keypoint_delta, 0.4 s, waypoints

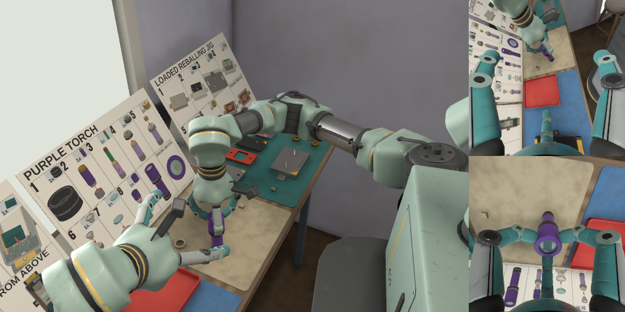R -50 694 661, 2 100 1, -77 2 -63, 33, tips 0 -23 132, 22 14 132, -21 13 131. L -103 512 441, 24 60 77, 96 -5 -26, 142, tips 0 82 147, 71 -41 147, -71 -41 147. Camera 794, -1 61 79, 100 1 0

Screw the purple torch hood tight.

R499499499494499516508499483t500495500i504502500m497502501 L499500500501500501501501501
